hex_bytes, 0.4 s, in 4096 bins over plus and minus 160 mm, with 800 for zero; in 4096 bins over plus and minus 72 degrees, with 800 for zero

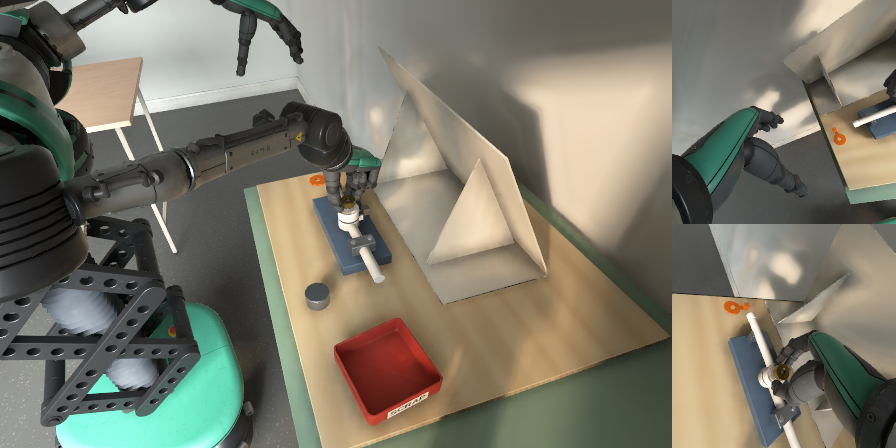R -1 437 547, -1 100 -1, 54 1 84, 28, tips 15 26 124, 24 69 126, 6 70 125, -10 42 57, -22 41 51. L -139 272 766, 0 100 0, -89 0 -46, 96, tips 15 12 123, 21 -106 124, 4 -106 125, -13 -107 122, -28 -104 102. Camera 533, -3 67 74, 100 5 0

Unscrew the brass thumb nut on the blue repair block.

80D807804803801BCEADB7FE7E680C8008008008008008008027F284180A7EF845803800800800800801000800800800800800800800800800800800800800800800
